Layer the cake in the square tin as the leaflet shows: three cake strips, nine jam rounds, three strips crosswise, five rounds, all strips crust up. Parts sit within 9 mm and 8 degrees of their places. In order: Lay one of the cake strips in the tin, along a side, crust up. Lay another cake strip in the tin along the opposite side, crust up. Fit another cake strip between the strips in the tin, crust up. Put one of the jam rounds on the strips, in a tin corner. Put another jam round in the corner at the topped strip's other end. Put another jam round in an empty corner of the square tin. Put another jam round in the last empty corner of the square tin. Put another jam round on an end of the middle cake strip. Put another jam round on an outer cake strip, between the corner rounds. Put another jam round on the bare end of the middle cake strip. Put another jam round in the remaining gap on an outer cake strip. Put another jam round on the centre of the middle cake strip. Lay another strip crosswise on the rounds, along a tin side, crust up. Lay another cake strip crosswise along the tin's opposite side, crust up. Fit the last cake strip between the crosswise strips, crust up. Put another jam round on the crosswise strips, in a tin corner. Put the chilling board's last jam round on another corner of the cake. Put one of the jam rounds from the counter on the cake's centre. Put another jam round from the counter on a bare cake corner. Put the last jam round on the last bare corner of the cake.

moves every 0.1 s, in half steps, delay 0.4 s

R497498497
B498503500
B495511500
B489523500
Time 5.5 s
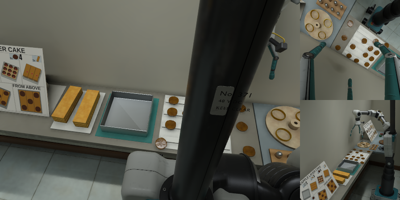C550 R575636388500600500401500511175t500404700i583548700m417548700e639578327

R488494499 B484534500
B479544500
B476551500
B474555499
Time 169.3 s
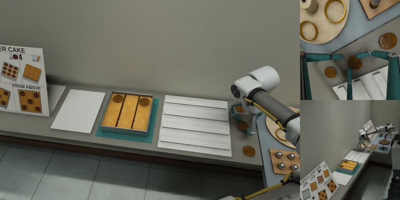C550 R597704380513599505408514464046t500471675i526514676m474514676e590608287

hold
hold
hold
hold
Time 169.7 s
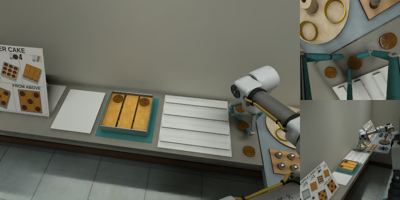C550 R597704380513599505408514464046t500471675i526514676m474514675e590608287

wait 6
R488478499500502500500
R473460501
R440448506500504500500
R409452508500506500500
R384458514500508500500e488480528
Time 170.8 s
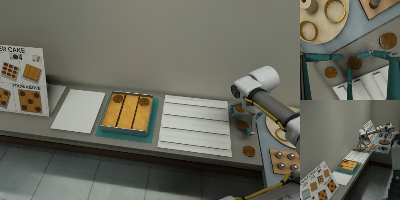C550 R597704380513599505408514464046t500471674i526514675m474514675e590608287

R376466514500508500500e485482539
R372476513500508500500e480480549
R372486513500508500500
R372490515499508502500
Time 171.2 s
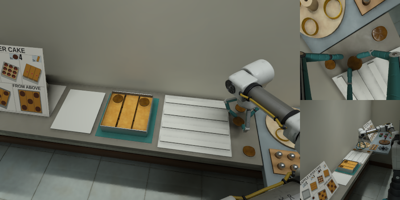C550 R589697381513599504407514466046t500471674i526514675m474514675e589607288

R370494512499508502500
R370498512499508502500e466490565
R372498513500508500500e461490568
R372498513500508500500e456488569
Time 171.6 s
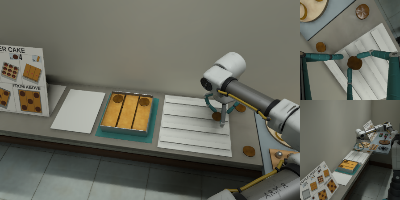C550 R566692384514599504405515471046t500471674i526514675m474514675e586603295

R372498513500506500500e452490570
R372498513499506502500e445490572
R372498513499508502500
R372496515499508502500
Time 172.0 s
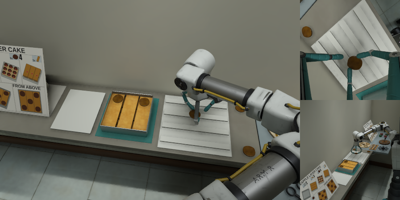C550 R543692386514599503404515476046t500471674i526514675m474514675e580601307

R370498512500508500500
R370498512500508500500e425498569
R372498513502508501500e420494565
R374496513502508501500
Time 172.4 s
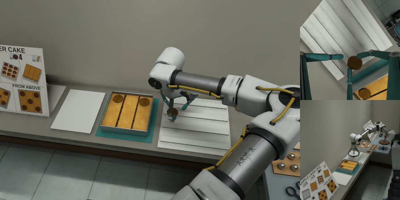C550 R520692389514599502403514480046t500471674i526514675m474514675e570599321

R378496512500506500500
R400498510500506500500
R426498507
R458498501
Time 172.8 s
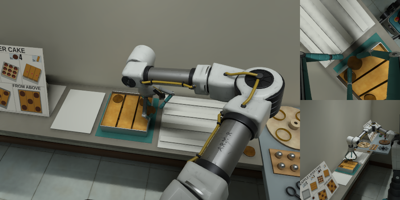C550 R497692392515599502402515486046t500471674i526514675m474514675e556598334

hold
hold
hold
R498498499
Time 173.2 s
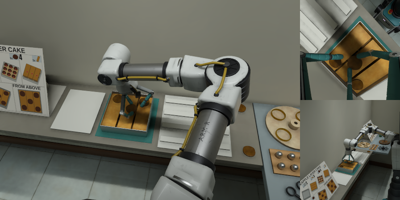C550 R479692394515599501402515489046t500471674i526514675m474514675e542598343

hold
hold
hold
hold
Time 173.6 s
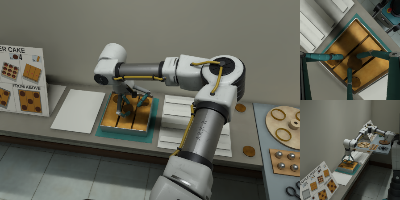C550 R477692394515599501402515489046t500471674i526514675m474514675e540599344

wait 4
R499506498
R501514498
R501520498e502508501
R501518498
R499510498
hold
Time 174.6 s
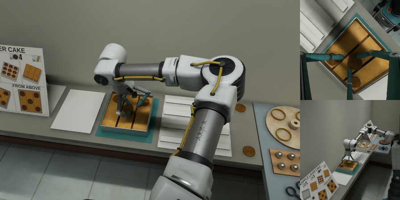C550 R476693394515599501402515489046t500471674i526514675m474514675e540599344

R498492499t500498502i499500501m501501501
R498486499t500495506i502502505m498503505
R498482499t500492512i504504510m494504511
R499484498t500494510i506504510m494504510
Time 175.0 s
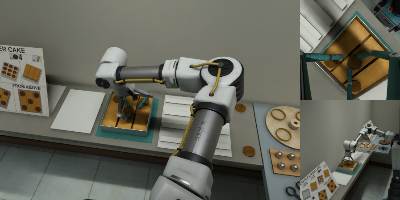C550 R477696394515599501402515489046t500471674i526514675m474514675e540600344

R499486498t500497506
hold
hold
hold
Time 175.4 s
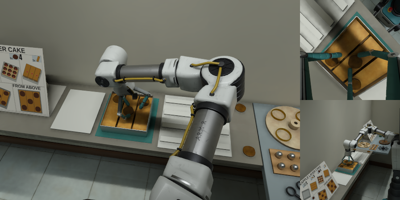C550 R477694394514599501402514489059t500464685i530517684m469518684e540599344

R501478496t500499503i501501503m499500503
R512460493500502500500
R545458479500510500500
R580474466499518502500e573486454
R607488457499522502500e594492437
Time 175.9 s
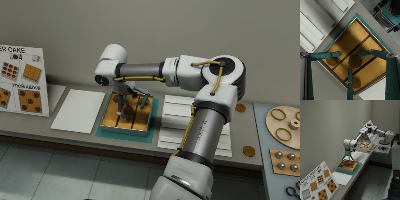C550 R477693394514599501402515489063t500462688i533519687m467519687e540599344

R615494453499524502500e594496430
R615496453500524500500
R615496453500524500500
R615496453500524500500
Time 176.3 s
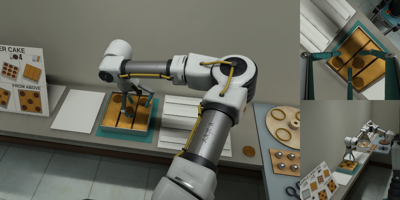C550 R484687391514599501401514494066t500461691i534520690m466520690e547596339

R615496453500524500500e575508415
R613496452499522498500
R613496452499522498500
R613494452499524498500
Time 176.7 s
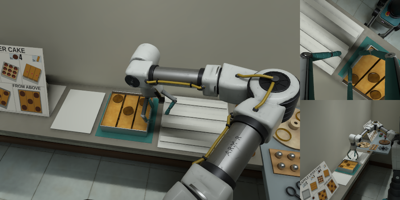C550 R505687383513599499401513509066t500461691i534520690m466520690e564596326

R615494453498524499500
R615496453500524500500e549520404
R615496453501524498500e543518404
R615496453499524498500e535520410
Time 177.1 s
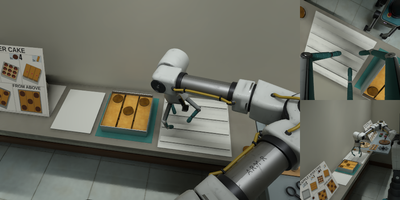C550 R524687376512599497403513522066t500461691i534520690m466520690e578597310

R615494453499524498500e530524413
R615496453499522498500e525526416
R615496453499524498500e520526418
R614494455501524498500e514526425
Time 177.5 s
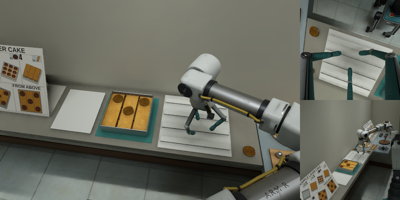C550 R547686366511599495408512538066t500461691i534520690m466520690e587601292

R614500455499524498500
R610516455499518498500
R601534457499514498500
R575540467
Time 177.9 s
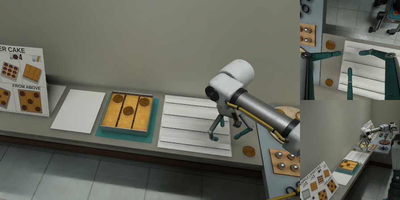C550 R569686358511599493415513551066t500461691i534520690m466520690e592605276

R550536476501504498500
R524522490
R508510494
hold
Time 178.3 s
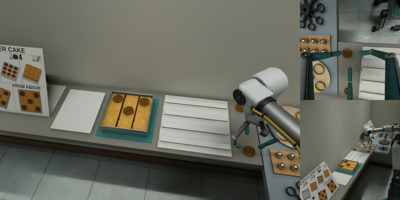C550 R589689350510599491422514561065t500461691i534520690m466520690e594610265

hold
hold
R496514499
R497530497
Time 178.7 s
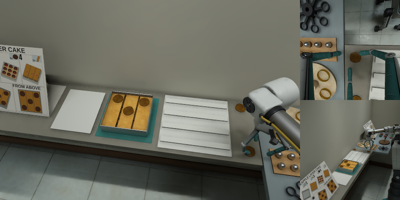C550 R596694347511599491423514562065t500461691i534520690m466520690e594612262

R497538497
R497536497
R497524497
R497516497t500502494i498499494m502499494
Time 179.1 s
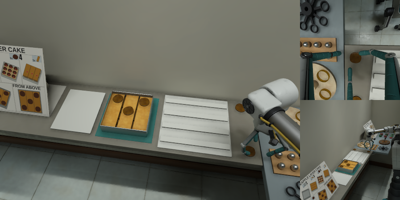C550 R596696347511599491423514562065t500461691i534520690m466520690e594612262

R499508498t500504499i495497499m505497499
R499506498t500501496i499499496m501499496
R499504498
R499504498t500500493i500500493m500500493
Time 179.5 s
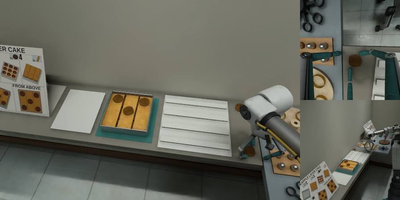C550 R596702347511599491423514562065t500461690i534520690m466519690e594612262

R499504498t500502499i498499499m503499499
R499504498t500505498i494497498m506497498
R499504498t500501499i499499499m501499499
R499506498t500503498i497498498m503498498
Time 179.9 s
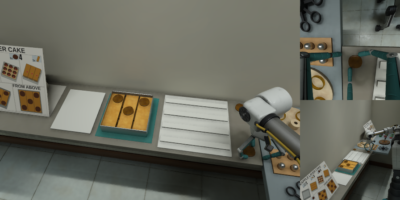C550 R596703346511599491423514562060t500464685i531518685m469518685e594613263

R499506498t500502499i497498499
R499506498t500503499i497498499m503499499
R499508496t500501499i497499499
R499510496t500500499i498500499m502500499
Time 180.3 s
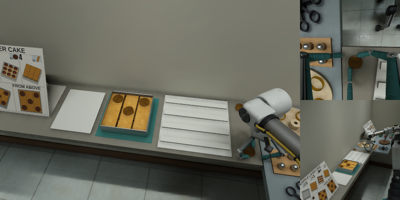C550 R596705346511599491423514562052t500467682i528516682m472516682e594613263

R499510496
Ri497500500m502500500
Rt500501498i497500499m503500499
Ri497500500
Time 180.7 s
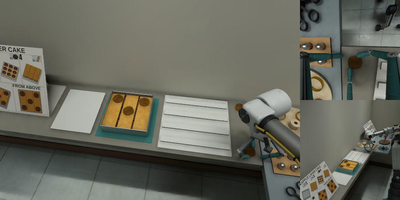C550 R596705347511599491423514562048t500470681i527514680m473514680e594613263

R501502496i497500500
R499498496
R499490496
R499482496
R499482498t500500499i498500499m503499499
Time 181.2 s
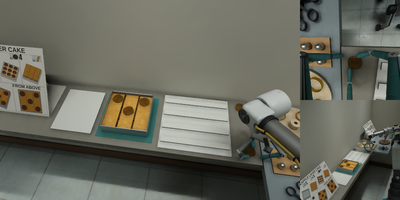C550 R596706347511599492423514562047t500470678i527514678m473514678e594613263

hold
R496492499
Ri497499498m502500498
hold
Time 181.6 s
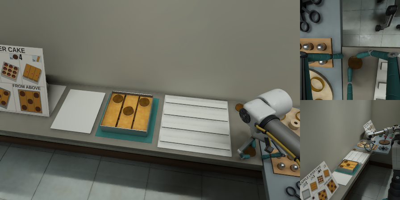C550 R596704346511599491423514562047t500470678i526514679m474514678e594613262

Rt500500499
Rm503499499
hold
Ri498500498m503499498
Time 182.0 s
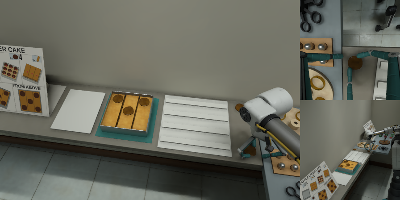C550 R596703346511599491423514562047t500471677i526514677m474514677e594613262

hold
Rt500500499
Rt500501499
Ri497499499
Rt500500499i497499498
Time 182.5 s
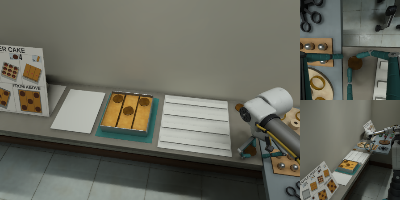C550 R596703346511599491423514562047t500471676i526514677m474514677e594613262

hold
Rm503500498
hold
Rm503499498
Rt500501499
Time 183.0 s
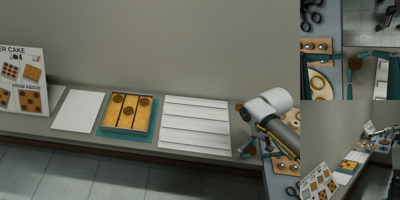C550 R596703346511599491423514562046t500471675i526514676m474514676e594613262

Ri497500498
hold
R489482501m503500498
R478464504500502500500
